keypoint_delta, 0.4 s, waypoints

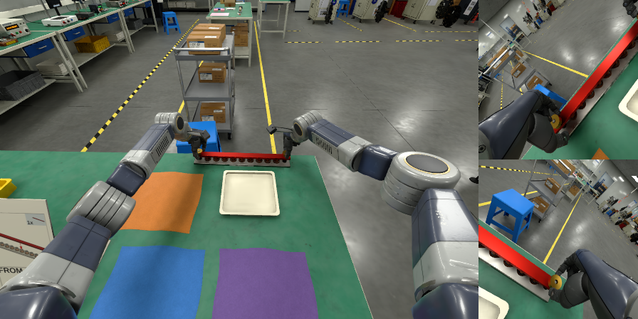R 189 550 628, 0 100 -1, 2 1 100, 13, tips 15 28 125, 15 66 125, 7 45 62, -10 43 56, -22 42 51. L -157 555 632, 0 100 0, -34 0 -94, 22, tips 15 -21 124, 15 -72 125, 6 -43 74, -10 -40 66, -22 -39 59. Base. Head 0 43. Camera 611, 0 68 73, 100 0 0

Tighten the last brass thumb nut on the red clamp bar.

R500500500501500495501500504t489498500i510502500m500500504r500499503l500499502 L500500500i500500500m499500500r500500500l501500499 B500500500 E501500
